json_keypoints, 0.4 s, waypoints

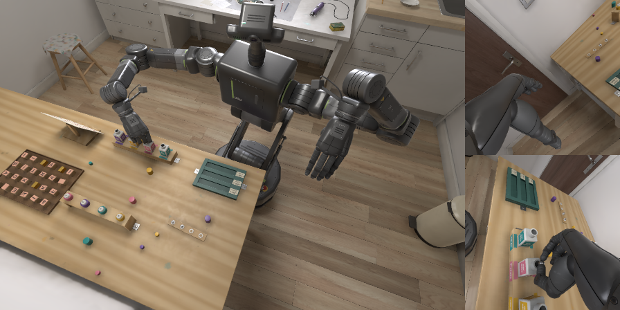R 453 -287 101, 0 0 -100, 34 94 0, 1, tips 17 34 107, 19 55 109, 7 44 67, -10 42 60, -22 40 55. L 348 351 336, 0 0 -100, -100 0 0, 96, tips 15 12 123, 21 -106 124, 4 -106 125, -13 -107 122, -28 -104 102. Base. Camera 793 308 901, -48 -25 -84, -50 87 2
{"right": {"points": [452.4, -287.2, 221.1, 449.1, -296.8, 101.1, 456.2, -277.1, 101.1], "thumb": [17.3, 33.6, 106.9], "index": [18.9, 55.5, 108.5], "middle": [6.6, 43.6, 67.1], "ring": [-10.0, 41.7, 60.0], "little": [-21.7, 39.9, 54.5]}, "left": {"points": [348.2, 351.1, 455.8, 290.4, 351.0, 335.7, 406.4, 351.0, 335.9], "thumb": [15.1, 12.0, 123.1], "index": [21.1, -105.7, 124.2], "middle": [4.0, -106.2, 125.3], "ring": [-12.5, -106.9, 121.5], "little": [-28.1, -104.4, 102.2]}, "base": [0.0, 0.0, 0.000]}

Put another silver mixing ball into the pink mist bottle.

{"right": {"points": [453.2, -286.5, 213.0, 450.0, -295.6, 93.0, 456.8, -276.8, 93.1], "thumb": [17.3, 35.7, 105.8], "index": [19.5, 51.5, 105.6], "middle": [6.6, 43.8, 66.8], "ring": [-10.0, 41.8, 60.0], "little": [-21.2, 40.3, 54.0]}, "left": {"points": [348.5, 351.1, 455.7, 290.6, 351.0, 335.7, 406.6, 351.0, 335.8]}, "base": [0.0, -0.1, 0.000]}
